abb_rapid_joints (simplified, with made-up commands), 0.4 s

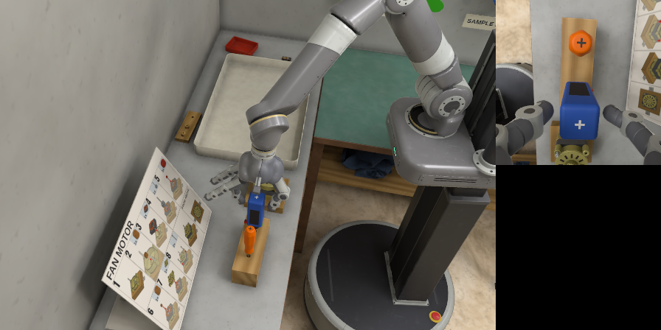R joints -8 30 21 107 -25 48 33, 544 238 211, 4 6 -100, 98 -17 3, 60, tips 0 -43 176, 30 125 157, 0 41 178, -30 124 157. Torso joints 854. Camera 572 1062 1255, 0 -67 -74, -100 -4 3
MoveAbsJ [-8.0,30.1,21.0,107.2,-25.0,48.1,32.5], v10, fine, tool0;
g_MoveTo 60.1;
Set_thumb [0.0,-42.6,176.2];
Set_index [30.3,124.7,157.0];
Set_middle [0.0,40.9,178.3];
Set_ring [-30.3,124.4,157.0];
Set_torso [854.0];

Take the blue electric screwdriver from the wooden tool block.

MoveAbsJ [-8.4,31.3,20.5,107.9,-25.0,45.8,33.8], v40, fine, tool0;
g_MoveTo 60.3;
Set_thumb [0.0,-42.7,176.1];
Set_index [30.3,124.6,157.0];
Set_middle [0.0,41.0,178.2];
Set_ring [-30.3,124.2,157.3];
